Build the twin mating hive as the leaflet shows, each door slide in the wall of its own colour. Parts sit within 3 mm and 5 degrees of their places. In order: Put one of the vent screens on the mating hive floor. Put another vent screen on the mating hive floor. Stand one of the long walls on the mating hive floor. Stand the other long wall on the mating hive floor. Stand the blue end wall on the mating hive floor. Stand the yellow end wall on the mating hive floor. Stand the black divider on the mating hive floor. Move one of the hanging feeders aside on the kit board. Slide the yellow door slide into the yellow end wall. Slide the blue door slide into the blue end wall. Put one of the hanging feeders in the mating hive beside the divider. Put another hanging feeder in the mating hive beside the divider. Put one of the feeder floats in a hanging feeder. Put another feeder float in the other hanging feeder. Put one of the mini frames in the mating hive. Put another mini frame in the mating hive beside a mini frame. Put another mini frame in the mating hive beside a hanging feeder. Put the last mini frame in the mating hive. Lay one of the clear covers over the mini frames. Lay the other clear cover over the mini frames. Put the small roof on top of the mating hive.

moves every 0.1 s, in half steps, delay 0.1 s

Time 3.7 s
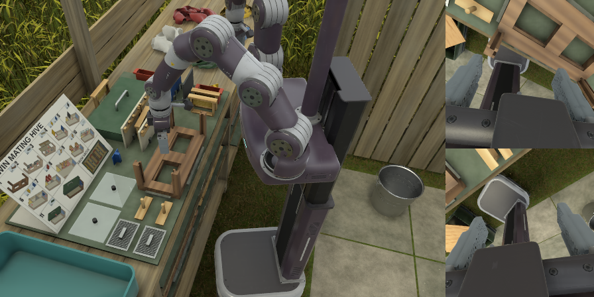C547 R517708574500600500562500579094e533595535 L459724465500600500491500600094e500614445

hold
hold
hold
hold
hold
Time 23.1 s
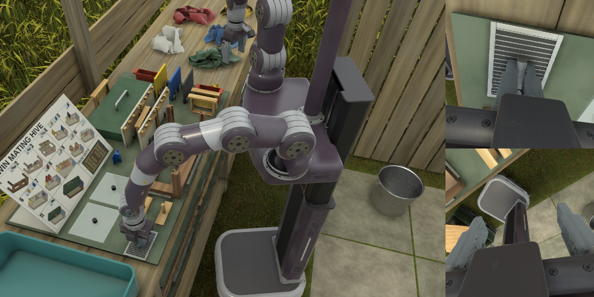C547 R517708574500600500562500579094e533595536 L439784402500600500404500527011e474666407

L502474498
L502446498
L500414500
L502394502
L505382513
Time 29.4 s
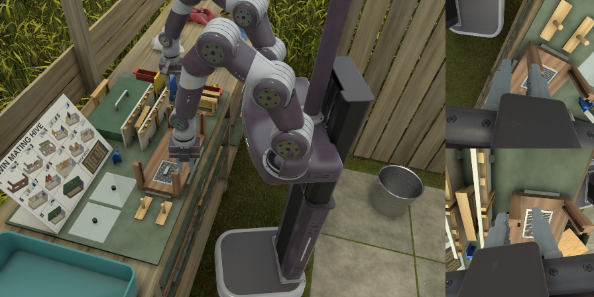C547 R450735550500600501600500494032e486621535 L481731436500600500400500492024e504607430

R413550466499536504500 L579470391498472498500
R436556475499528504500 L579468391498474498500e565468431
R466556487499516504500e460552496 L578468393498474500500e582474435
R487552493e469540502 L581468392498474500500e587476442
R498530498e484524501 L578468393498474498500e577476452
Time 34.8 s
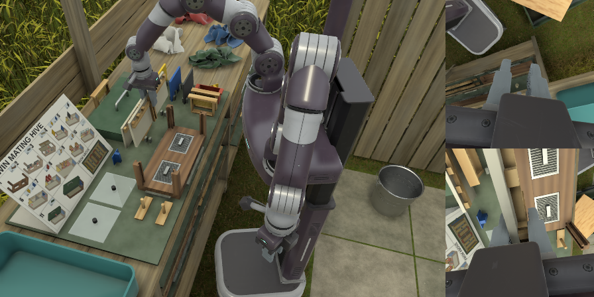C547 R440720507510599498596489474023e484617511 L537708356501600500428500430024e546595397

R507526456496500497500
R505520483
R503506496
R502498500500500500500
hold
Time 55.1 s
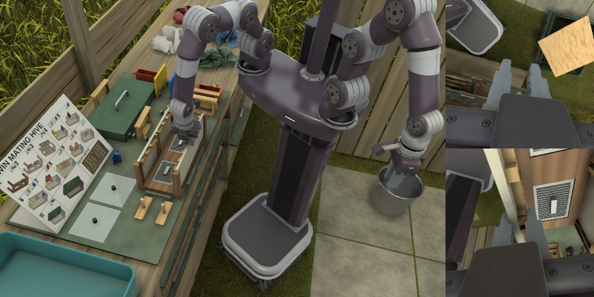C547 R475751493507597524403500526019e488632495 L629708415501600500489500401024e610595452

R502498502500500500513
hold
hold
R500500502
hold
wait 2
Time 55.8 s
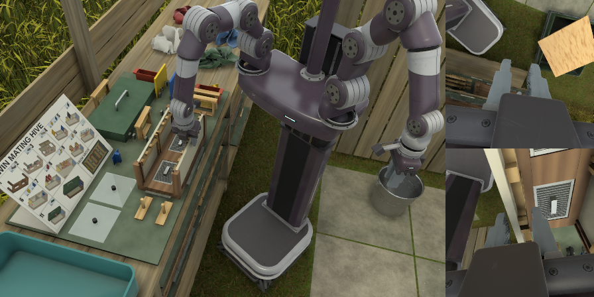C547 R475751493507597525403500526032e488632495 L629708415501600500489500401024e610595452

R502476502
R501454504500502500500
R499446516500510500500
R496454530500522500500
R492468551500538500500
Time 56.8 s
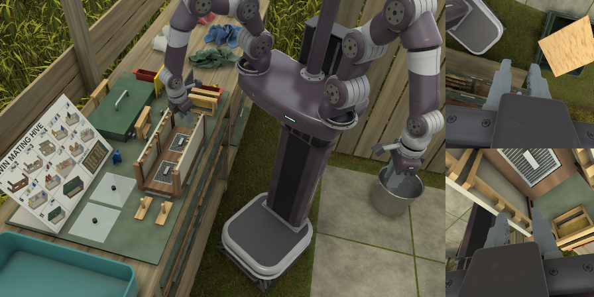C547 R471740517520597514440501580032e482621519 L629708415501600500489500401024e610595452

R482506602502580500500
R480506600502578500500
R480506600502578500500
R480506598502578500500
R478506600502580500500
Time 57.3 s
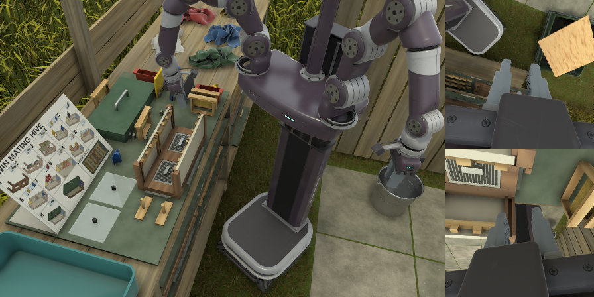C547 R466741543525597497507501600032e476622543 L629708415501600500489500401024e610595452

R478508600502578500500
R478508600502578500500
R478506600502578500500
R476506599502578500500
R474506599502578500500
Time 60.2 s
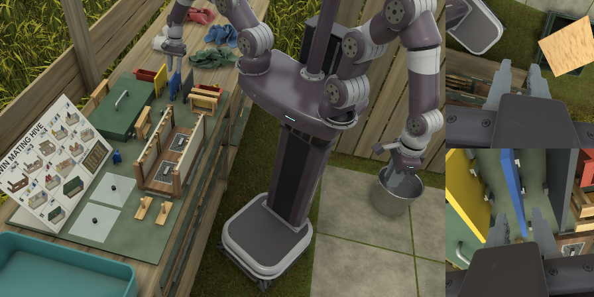C547 R449753607493596475597500474032e483644591 L630708416501600500489500401024e610595452

R500544500
R500538500
R500530498
R500516498
hold
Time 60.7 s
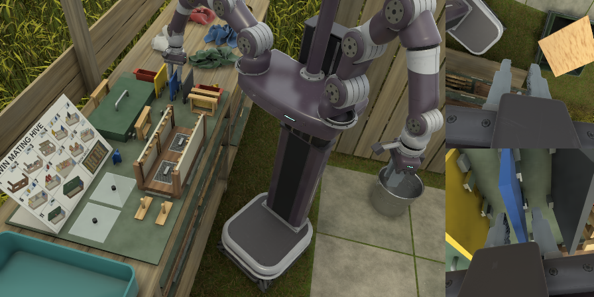C547 R449762607493596474597500474032e481652593 L629708416501600500489500401024e610595452

hold
R500498498500500502468
hold
hold
hold
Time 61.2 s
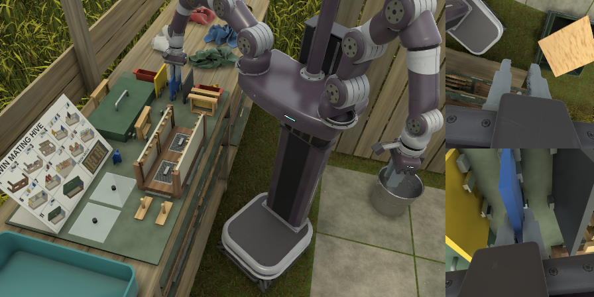C547 R449762607493596474597501474013e481652593 L629708416501600500489500401024e610595452

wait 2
R500472500
R500444498
R500412498
R503390495
R505380485498492500500
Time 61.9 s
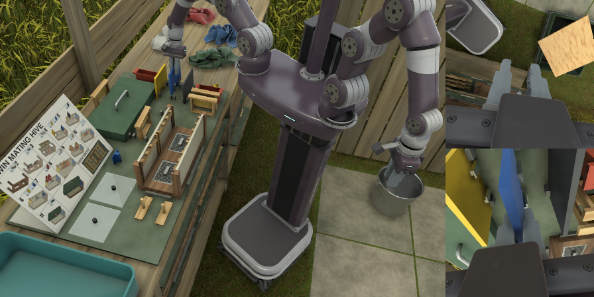C547 R449747607492596475597501474013e484639590 L629708416501600500489500401024e610595452

R509384465498482498500
R516402438499466496500
R524424413499450494500
R530454390498436491500
R535474376498428491500
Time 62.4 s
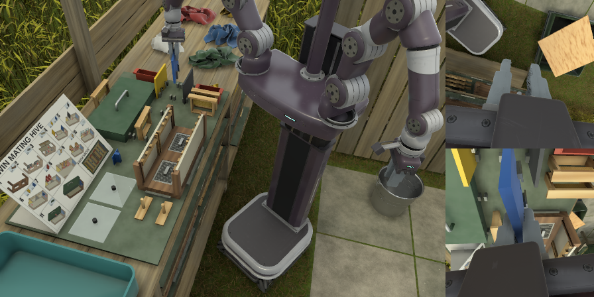C547 R454725590504597474600498509013e488619576 L630708416501600500489500401024e610595452

R536486373500426492500
R536488373500424492500
R536490373502422492500
R535490374501424494500
R534490378503426495500
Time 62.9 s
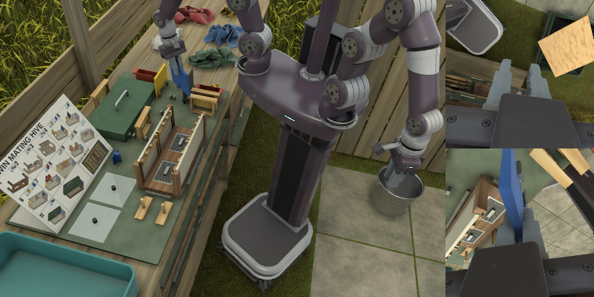C547 R463722557524596487571491569013e487611553 L629708416501600500489500401024e610595452

R531492388503432495500
R527494405501442494500
R522498423501452496500
R515504444500466498500
R511508464500478498500
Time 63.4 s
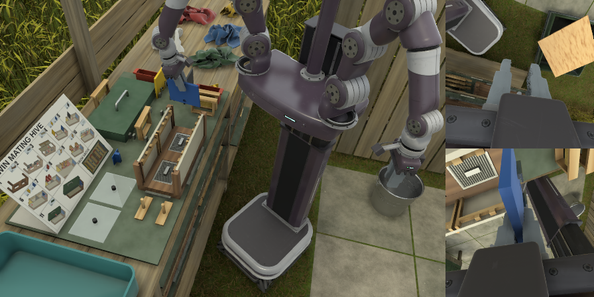C547 R469722535529596504531487594013e488609536 L629708415501600500489500401024e610595452

R505506483500488498500
hold
R500498500
hold
R502498500
hold
R502500502
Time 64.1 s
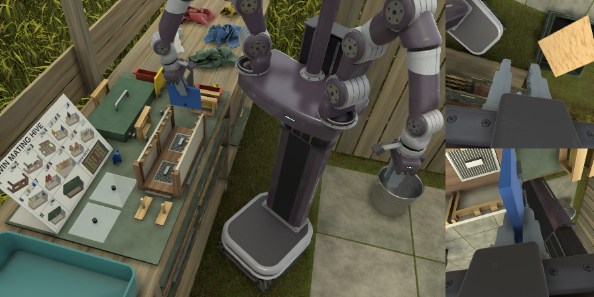C547 R470723532530595506526486596013e488610534 L629708415501600500489500401024e610595452

hold
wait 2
R502508502498500500500
R502518502
R502518502
R500512500
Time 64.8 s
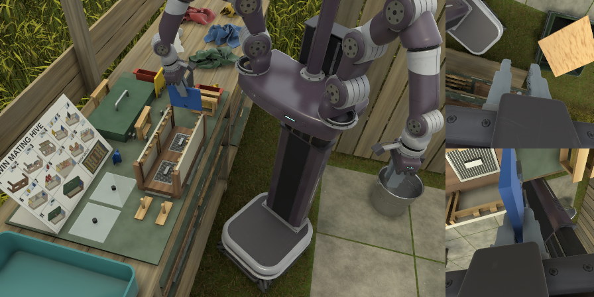C547 R470725533530595505526487596013e486612534 L630708415501600500489500401024e610595452

R498506502
R496502501
R496500499
R498500498
R501502496
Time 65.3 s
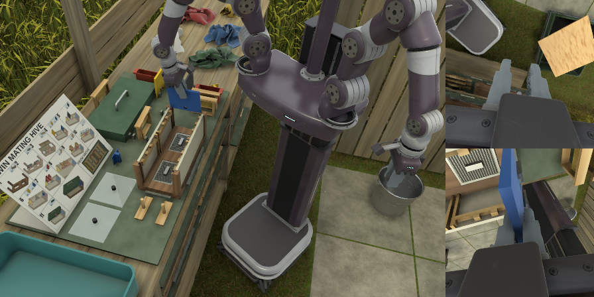C547 R469727533530595505526487596013e485613534 L629708415501600500489500401024e610595452

R502502498498500502500
R504502503493500503500
R504504509489500504500
R505508513487500505500
R507512514487500505500
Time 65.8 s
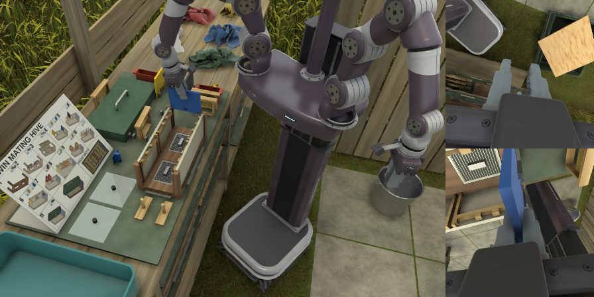C547 R470728533528596500526493596013e485612537 L629708415501600500489500401024e610595452

R506518511489500504500
R502520509493500503500
R501512506
hold
hold
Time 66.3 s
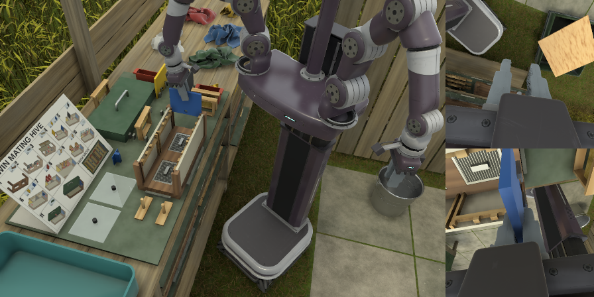C547 R470732535525597493526501597013e484614540 L629708415501600500489500401024e610595452

hold
R500520500
R500542500
R500558500
R498564500
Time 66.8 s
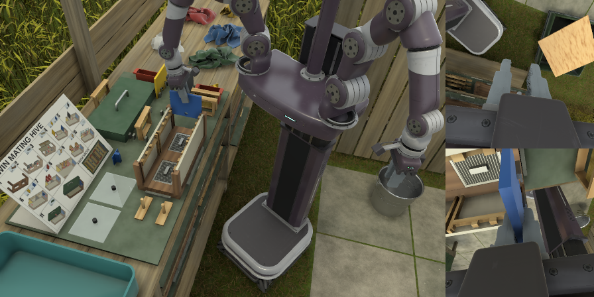C547 R470738535525597493526500597013e479620539 L630708415501600500489500401024e610595452

R500568500500500500500
R502564500
R502552500
R500536500
R500518502
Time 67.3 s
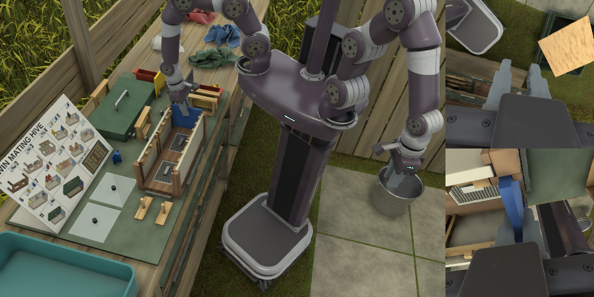C547 R470754535526596493526500597013e471633539 L629708415501600500489500401024e610595452

hold
hold
hold
R500498500500500500513
hold
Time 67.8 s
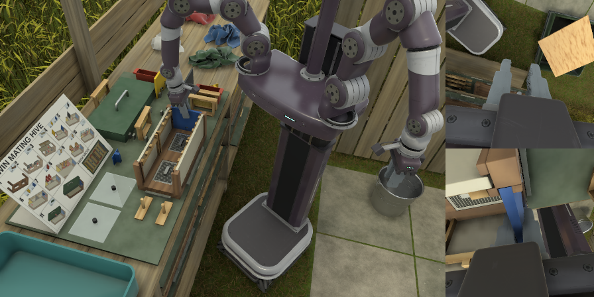C547 R470755535525596493526500597026e471634539 L629708415501600500489500401024e610595452

hold
R502500500
hold
hold
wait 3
R500474500
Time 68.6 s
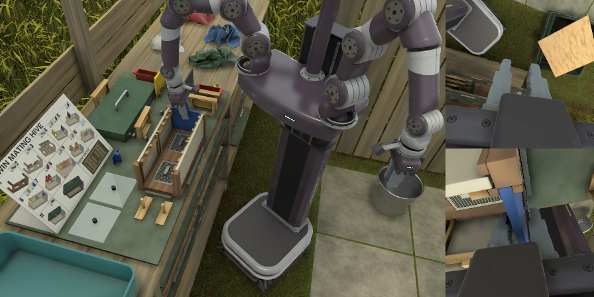C547 R470756535525596493526500597026e471634539 L629708415501600500489500401024e610595452

R500448502
R499438506500498500500
R498442512500494500500
R487452532502482502500
R475468554501470504507
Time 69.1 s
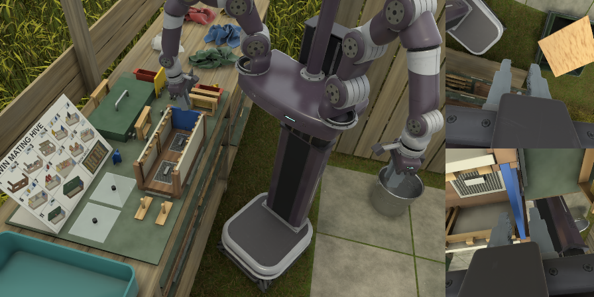C547 R469742538524597495520500598026e477622541 L630708415501600500489500401024e610595452

R462484580501456506500
R452498598500444508500
R447506612500436510500
R444512617500432512500
R441512621498430512500
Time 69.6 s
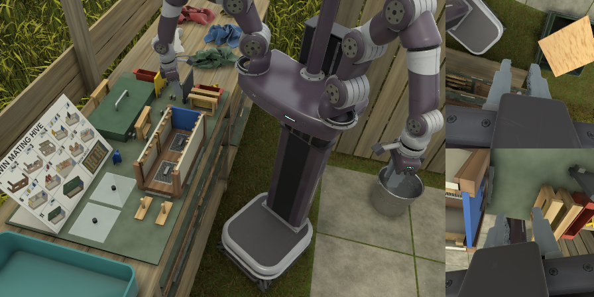C547 R456741564516599504471501596033e477624554 L629708415501600500489500401024e610595452

R442512619496432511500
R442512619496432511500
R442514619496432511500
R445514613494432509500
R446514609494434509500
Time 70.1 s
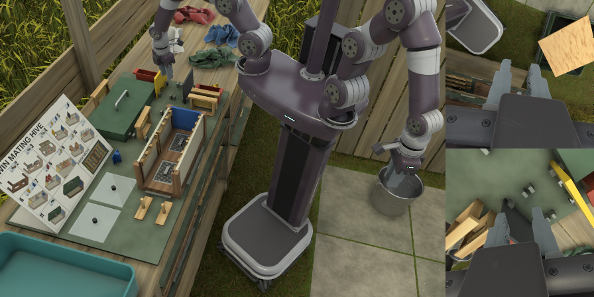C547 R441745594505600503421501562033e474633572 L629708416501600500489500401024e610595452

R454514597495442507500
R462518580495452505500
R473522554497466504500
R483524535497478504500
R493516517
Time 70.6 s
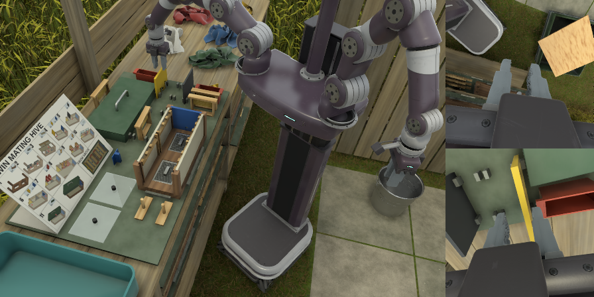C547 R432749612500600499404501528033e473646583 L629708416501600500489500401024e610595452

R497504505502496502500
hold
hold
hold
hold
hold
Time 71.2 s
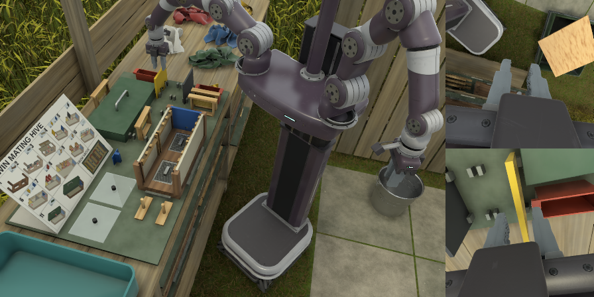C547 R431750613499600499403499526033e473647583 L629708416501600500489500401024e610595452

R501498496
hold
hold
hold
R500516498
R500536498
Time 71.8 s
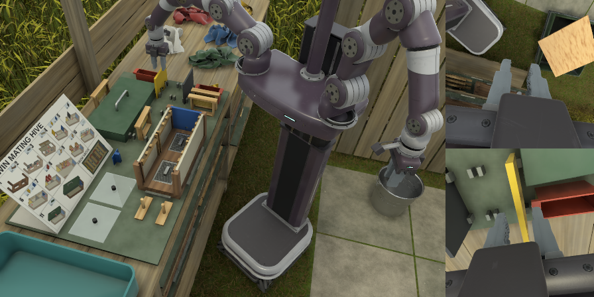C547 R431751613499600499403499526033e472648583 L629708416501600500489500401024e610595452

R500546498
R500542500
R500538500500500500500
R502530500
R502516498
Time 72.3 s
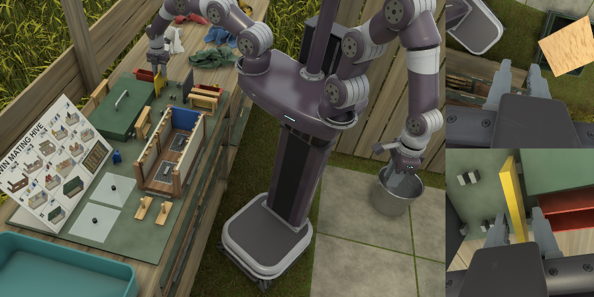C547 R431762613500600499403500526033e471657585 L629708416501600500489500401024e610595452

hold
hold
hold
R502498498500500500467
hold
hold
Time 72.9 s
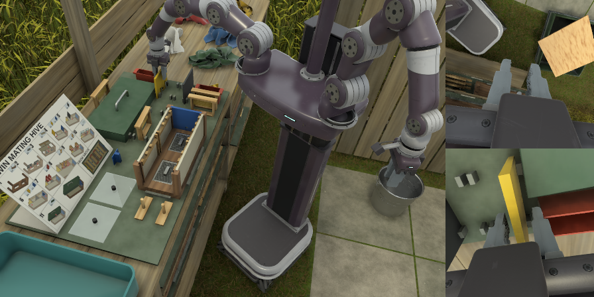C547 R431763613500600499403500526013e471658585 L629708416501600500489500401024e610595452

hold
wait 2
R500472500
R500442500
R500410500
R503392495500502500500
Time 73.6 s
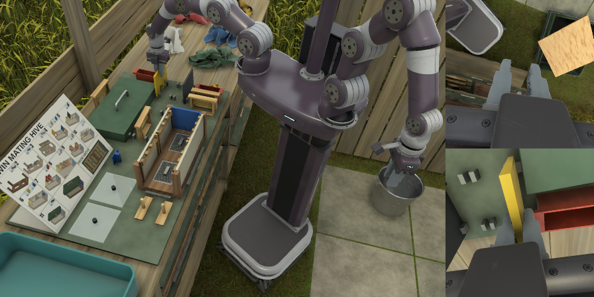C547 R431756613499600499403500526013e472649584 L629708416501600500489500401024e610595452

R505390476498506500500
R505400454498512498500
R510422420498522498500
R512438390499532496500
R515456373497538495500
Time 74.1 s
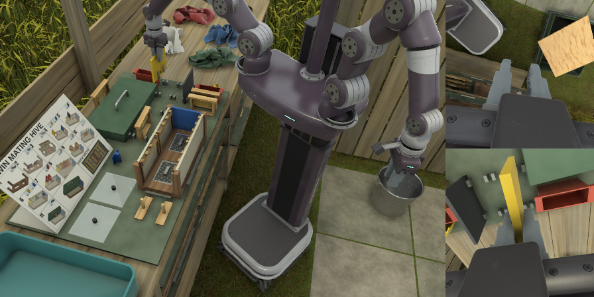C547 R433732601499600499407500537013e477628573 L629708416501600500489500401024e610595452

R517468365497538495500
R517476365496538497500
R517478363495540497500
R517478363495540497500
R517476365495540497500
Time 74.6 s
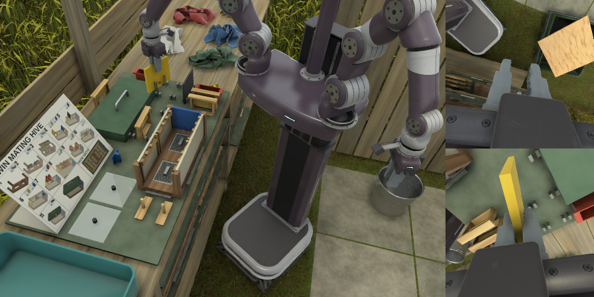C547 R437725567502600497426504567013e480616554 L629708415501600500489500401024e610595452

R517478365495540497500
R517478365495540497500
R517478365494538499500
R516478367494538499500
R515478362494540499500
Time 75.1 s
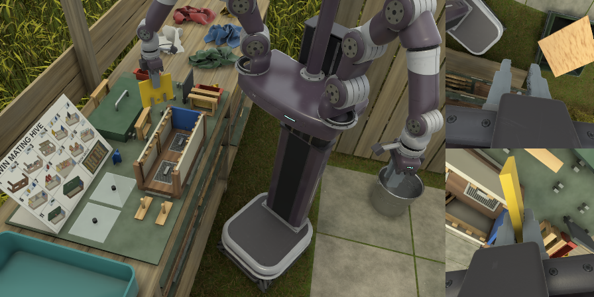C547 R441720532502600493454507588013e485610536 L629708415501600500489500401024e610595452

R514478366494540499500
R515478364494540499500
R514478366494540499500
R515478364494540501500
R514478366494538501500
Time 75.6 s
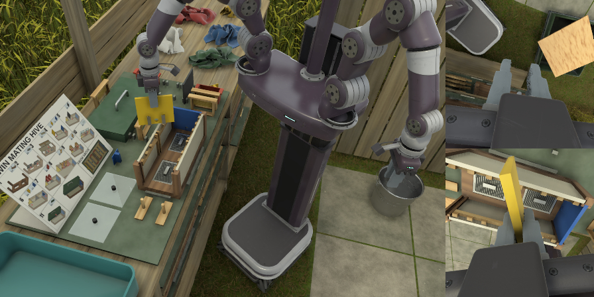C547 R445714498500600490488510599013e490609520 L629708415501600500489500401024e610595452

R516484367494538501500
R514494368494538501500
R513516384494534501500
R511536404496528501500
R507550442496518501500
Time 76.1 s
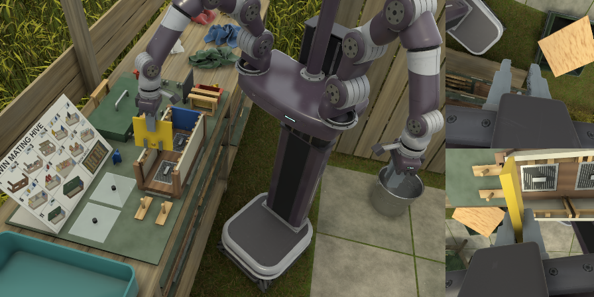C547 R448714465496599488520513597013e491615504 L630708415501600500489500401024e610595452

R504550472496510499500
R502532492
R502510500
R502500502
hold
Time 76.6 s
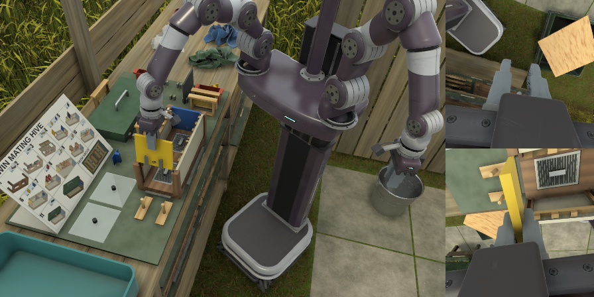C547 R449723459496599487526514596013e489619500 L629708415501600500489500401024e610595452

hold
hold
hold
R499498504
hold
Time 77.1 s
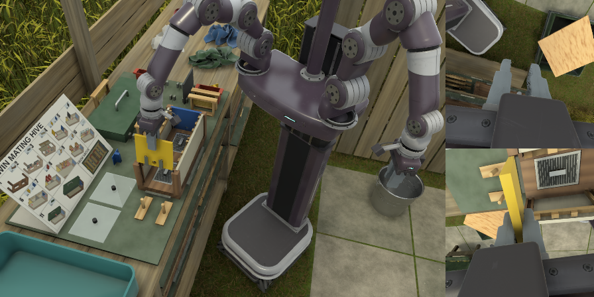C547 R449723459496599487526514596013e489620500 L629708415501600500489500401024e610595452

hold
hold
R501508504
R501518504502500502500
R501518504
R502512502
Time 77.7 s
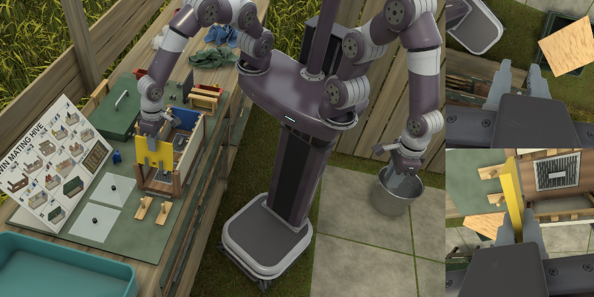C547 R448726460495599488526513596013e488621499 L629708415501600500489500401024e610595452

R505506503
R508502502
R507500504
R503500507
hold
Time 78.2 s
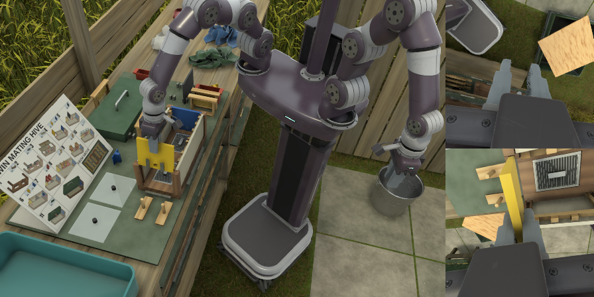C547 R449727460494599488526513596013e488622499 L629708415501600500489500401024e610595452

R501500506500500498500
R498502500505500495500
R497506495511500494500
R495510493515500495500
R496512491513500496500
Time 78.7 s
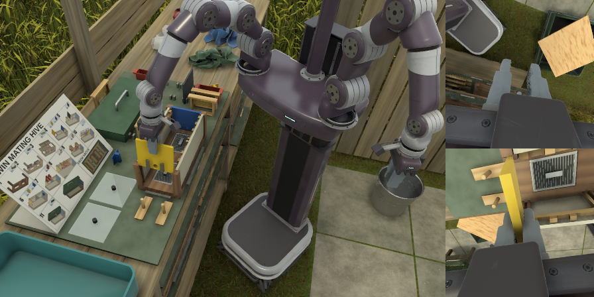C547 R449729459498600495526506596013e486625496 L629708415501600500489500401024e610595452

R495516493511500498500
R497518495508500500500
R498514500
hold
hold
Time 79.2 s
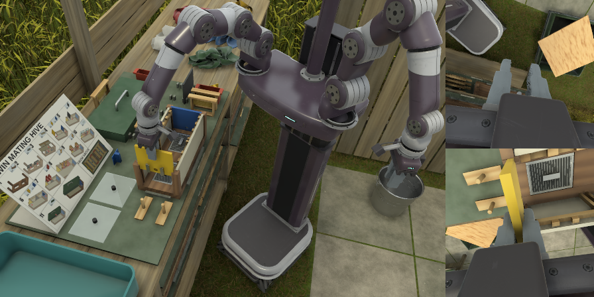C547 R448733457500600501526499597013e485630493 L630708415501600500489500401024e610595452

hold
R500496502500500500500
R500500502
R502520502
R502540502
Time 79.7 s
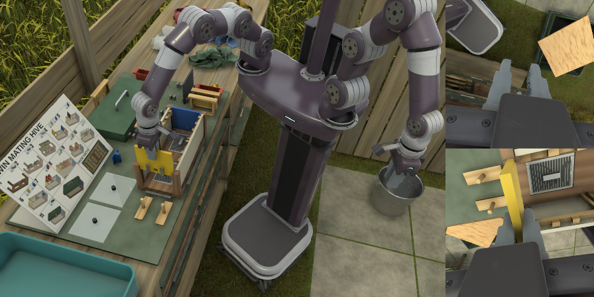C547 R448734457500600501526499597013e484631492 L629708415501600500489500401024e610595452

R501556504
R499564504
R500566502
R500564502
R500550502
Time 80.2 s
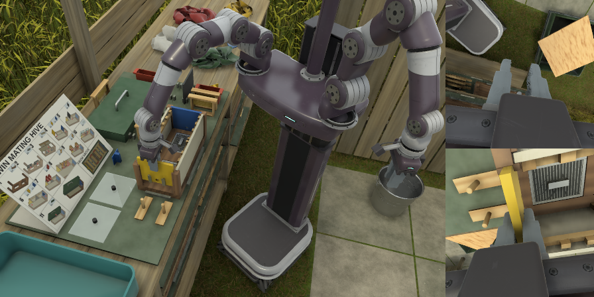C547 R448751457500600501526499597013e481643489 L629708415501600500489500401024e610595452

R502536502
R502518502
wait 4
R501498504
hold
hold
hold
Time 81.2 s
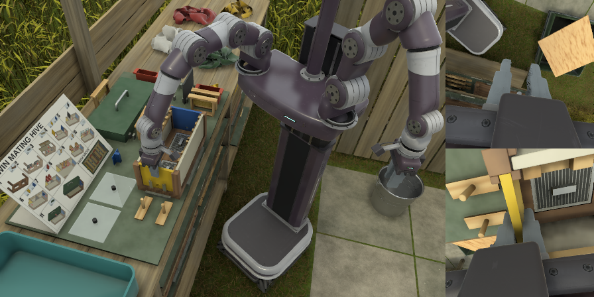C547 R448756457500600501526500597013e480647488 L629708415501600500489500401024e610595452

R502498502500500500513
hold
hold
hold
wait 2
R499474504
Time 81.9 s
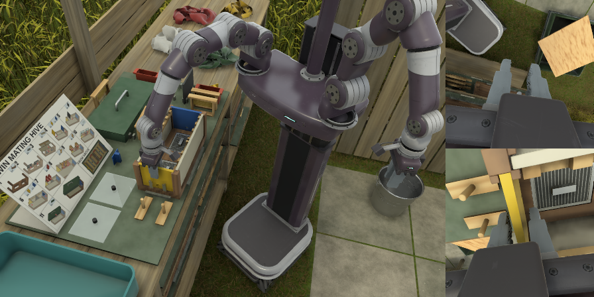C547 R448756457500600501526499597026e480647488 L629708415501600500489500401024e610595452

R501448504
R502434509500502500500
R504438519500506500500
R507448546500514498500
R511464578499522496506
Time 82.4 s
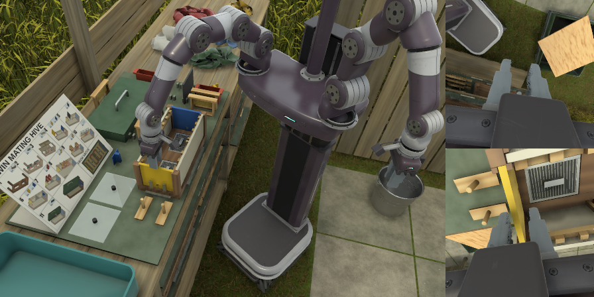C547 R449742462500600500531500595026e483634493 L630708415501600500489500401024e610595452

R513478607497530493500
R516488626497538493500
R517494632497540493500
R518498634497540493500e481466574 Le500500502
R518500636497540493500
